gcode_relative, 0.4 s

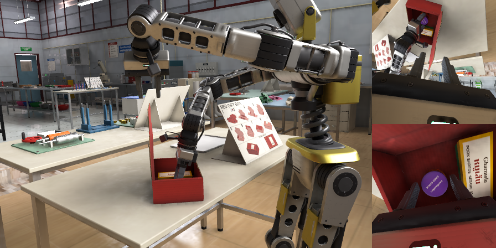R 503 25 48, 28 0 -96, -1 -100 0, 68. L 580 202 371, 0 -58 -82, 100 -1 0, 37. Base. Camera 551 1050 432, -8 -98 -18, -100 9 -3

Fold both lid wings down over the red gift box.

T1 G91 G1 X-14.7 Y-23.6 Z88.9 A1.2 B1.0 C-3.4 S63.2
